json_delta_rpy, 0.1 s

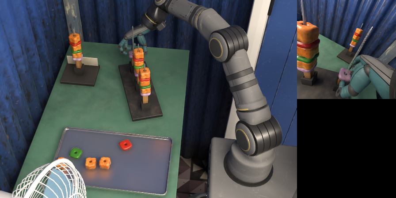R 465 -305 859, -3 40 -91, 100 5 0, 23, tips 13 14 91, 13 64 92, 6 36 61. Base. Camera 260 753 1814, 10 -67 -74, -99 -14 0

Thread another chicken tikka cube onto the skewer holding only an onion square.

{"arm": {"position": {"x": -0.9, "y": -0.2, "z": 17.9}}}
